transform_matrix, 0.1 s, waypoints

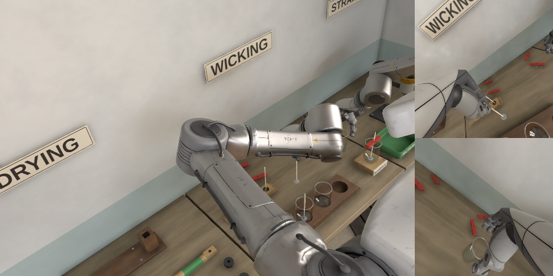R 573 -476 116, 0 0 -100, 100 1 0, 79, tips 11 3 134, 25 98 136, 7 98 135, -11 100 131. L 514 -169 228, 0 0 -100, -100 0 0, 0, tips 17 -41 135, 18 -56 136, 7 -47 78, -11 -43 69. Base. Camera -53 475 1040, 66 -40 -64, -61 -78 -14
right matrix: -0.008 1.000 -0.004 0.573 1.000 0.008 0.004 -0.476 0.004 -0.004 -1.000 0.116; gripper: 0.079; thumb: 0.011 0.003 0.134; index: 0.025 0.098 0.136; middle: 0.007 0.098 0.135; ring: -0.011 0.100 0.131
left matrix: 0.002 -1.000 0.001 0.514 -1.000 -0.002 -0.001 -0.169 0.001 -0.001 -1.000 0.228; gripper: 0.000; thumb: 0.017 -0.041 0.135; index: 0.018 -0.056 0.136; middle: 0.007 -0.047 0.078; ring: -0.011 -0.043 0.069
base: 0.000 0.000 0.000

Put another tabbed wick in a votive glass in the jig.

right matrix: 0.000 1.000 -0.001 0.579 1.000 0.000 0.001 -0.485 0.001 -0.001 -1.000 0.116; gripper: 0.080; middle: 0.007 0.099 0.135
left matrix: 0.002 -1.000 0.005 0.476 -1.000 -0.002 -0.003 -0.202 0.003 -0.005 -1.000 0.228; gripper: 0.001; thumb: 0.017 -0.042 0.134; index: 0.018 -0.053 0.135
